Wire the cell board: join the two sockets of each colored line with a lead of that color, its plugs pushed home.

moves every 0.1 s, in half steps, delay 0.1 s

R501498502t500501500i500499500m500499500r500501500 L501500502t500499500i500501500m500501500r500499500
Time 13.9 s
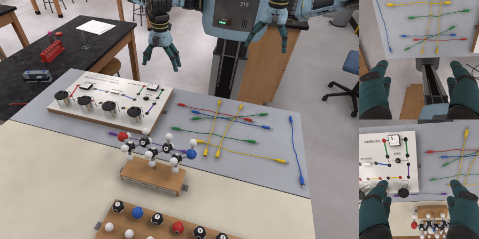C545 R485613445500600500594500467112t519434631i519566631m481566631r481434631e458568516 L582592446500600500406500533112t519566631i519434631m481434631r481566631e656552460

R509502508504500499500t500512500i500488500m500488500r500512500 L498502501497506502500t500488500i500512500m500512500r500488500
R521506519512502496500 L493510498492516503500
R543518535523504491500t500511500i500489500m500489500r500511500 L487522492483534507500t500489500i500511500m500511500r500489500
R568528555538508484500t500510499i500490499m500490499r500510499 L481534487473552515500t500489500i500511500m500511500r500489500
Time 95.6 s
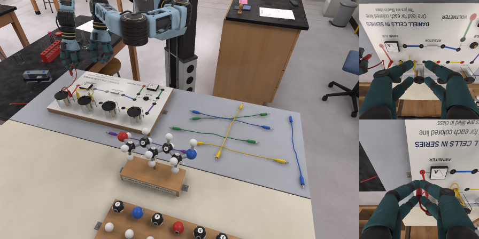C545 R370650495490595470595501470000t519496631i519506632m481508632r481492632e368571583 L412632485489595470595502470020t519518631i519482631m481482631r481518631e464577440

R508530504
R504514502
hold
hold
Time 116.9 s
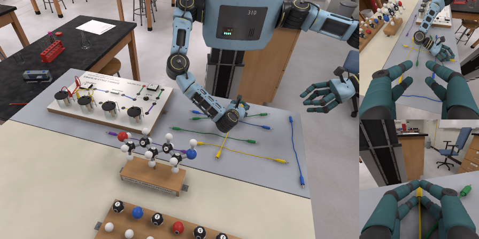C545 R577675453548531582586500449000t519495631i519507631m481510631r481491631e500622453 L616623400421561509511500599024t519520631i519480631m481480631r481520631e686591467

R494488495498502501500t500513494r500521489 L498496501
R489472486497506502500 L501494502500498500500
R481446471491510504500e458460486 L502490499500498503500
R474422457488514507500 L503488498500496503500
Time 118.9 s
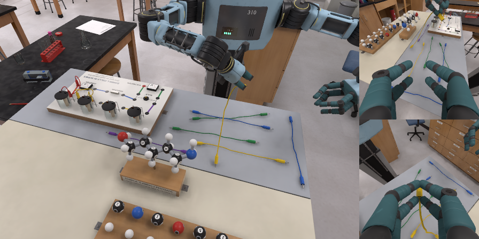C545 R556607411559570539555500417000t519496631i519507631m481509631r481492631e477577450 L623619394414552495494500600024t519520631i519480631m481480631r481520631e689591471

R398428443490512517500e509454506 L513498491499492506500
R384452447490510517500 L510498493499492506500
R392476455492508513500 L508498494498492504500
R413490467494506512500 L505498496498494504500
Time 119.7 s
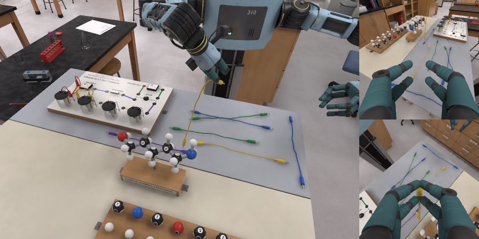C545 R531593396552581528546500411000t519496631i519507631m481509631r481492631e479567452 L626619391412547488487500599024t519520631i519480631m481480631r481520631e690591473

hold
hold
hold
hold
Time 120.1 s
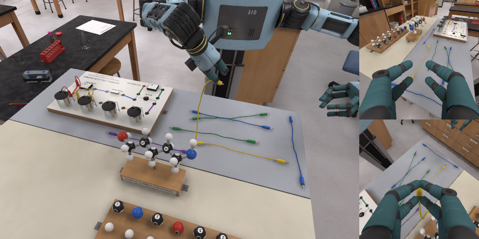C545 R531593396552581528547500411000t519496631i519507631m481509631r481492631e479567451 L627619391412547488487500599024t519520631i519480631m481480631r481520631e689591473

hold
B499500499
B494503491
B484508477
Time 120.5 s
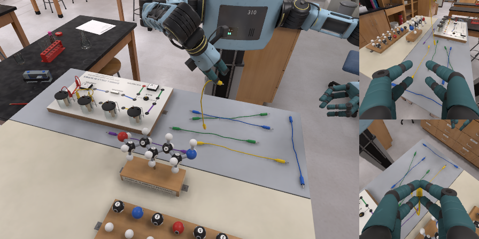C545 R531594396552581528546500411000t519496631i519507631m481509631r481492631e479567452 L627619391412547488487500599024t519520631i519480631m481480631r481520631e689591473

B472514461
B461519448
B454524438
B451526432
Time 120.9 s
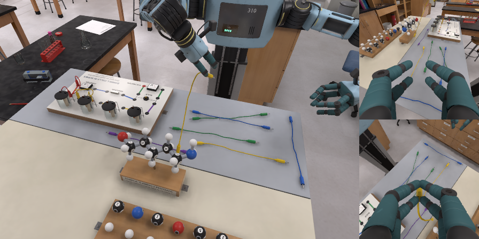C545 R523594410554581522537501407000t519496631i519507631m481509631r481492631e477567472 L618619395412547497497500600024t519520631i519480631m481480631r481520631e690591472

B450527429
B452526432
B457523439
B464519450
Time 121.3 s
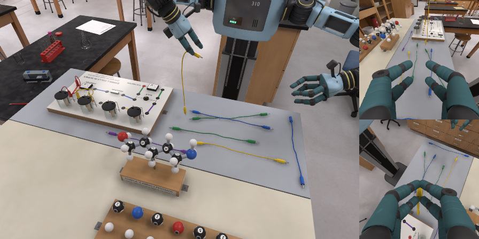C545 R515593443558581510517500401000t519496631i519507631m481509631r481492631e483567511 L605619409413547515518500598024t519520631i519480631m481480631r481520631e690591467

B473514463
B485507479
hold
hold
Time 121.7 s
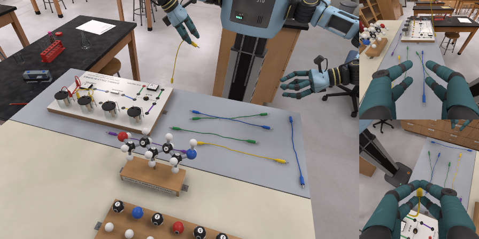C545 R515593461558581503506500400000t519496631i519507631m481509631r481492631e490567533 L600619417415547525529501596024t519520631i519480631m481480631r481520631e690591465

hold
hold
hold
hold
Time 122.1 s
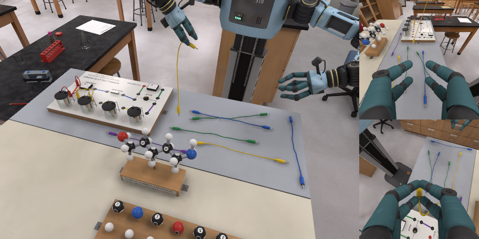C545 R513594460559581504506501400000t519496631i519507631m481509631r481492631e489567533 L598620415415547526529500596024t519520631i519480631m481480631r481520631e690591465

hold
hold
hold
hold
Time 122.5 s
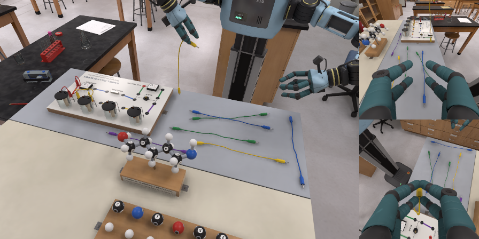C545 R514593460558581504506500400000t519496631i519507631m481509631r481492631e489567533 L599619416415547525529500596024t519520631i519480631m481480631r481520631e690591465

R505510506499500496500 L502500503
R509526506500500493500 L504502502
R518554504501500484500 L506508498
R528578501502500479500 L509512496
